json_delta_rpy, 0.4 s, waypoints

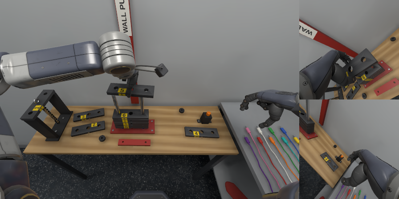R 372 -366 1050, 0 1 -100, 96 27 0, 62, tips 15 8 124, 23 85 126, 6 86 125, -10 40 66, -22 39 59. L 478 72 1083, 3 15 -99, -100 10 -2, 49, tips 14 -15 124, 24 -79 125, 6 -79 126, -10 -43 56, -22 -42 51. Base. Head 0 48. Camera 113 -1 1421, 67 0 -74, 0 -100 0

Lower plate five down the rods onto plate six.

{"right": {"position": {"x": -0.4, "y": -0.1, "z": -0.1}, "thumb": {"thumb_x": 0.1, "thumb_y": -0.3, "thumb_z": 0.0}, "index": {"index_x": 0.2, "index_y": 0.1, "index_z": -0.5}, "middle": {"middle_x": 0.0, "middle_y": 0.3, "middle_z": 0.0}, "ring": {"ring_x": -0.1, "ring_y": 0.0, "ring_z": 0.1}, "little": {"little_x": 0.3, "little_y": -0.2, "little_z": 0.1}}, "left": {"position": {"x": 15.8, "y": 23.1, "z": 1.1}, "rotation": {"roll": 0.1, "pitch": 0.0, "yaw": 5.3}, "grip": 0.35, "thumb": {"thumb_x": 2.9, "thumb_y": -39.7, "thumb_z": -11.9}, "index": {"index_x": -2.3, "index_y": 19.9, "index_z": -4.2}, "middle": {"middle_x": -0.4, "middle_y": 19.6, "middle_z": -5.6}, "ring": {"ring_x": -0.1, "ring_y": -0.2, "ring_z": -0.1}, "little": {"little_x": 0.3, "little_y": 0.0, "little_z": -0.1}}, "base": {"forward": 0.0, "left": -0.1, "turn_left": 0.0}, "head": {"pan": 0.1, "tilt": 0.0}}
